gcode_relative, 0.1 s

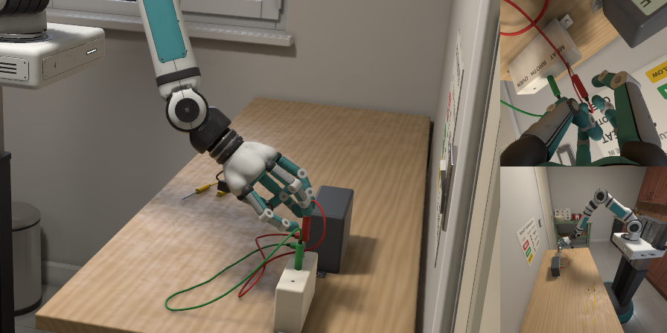R 705 -235 159, 80 2 -61, 61 1 80, 32, tips 0 29 100, 33 -11 147, 13 17 147, -13 17 147, -33 -11 147. Camera 904 -1525 658, -21 93 -31, 97 24 6

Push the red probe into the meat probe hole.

G91 G1 X-1.1 Y-0.4 Z0.7 A-0.1 B-0.8 C0.0 S32.4
M100 (ring) 0.0 1.0 -0.4
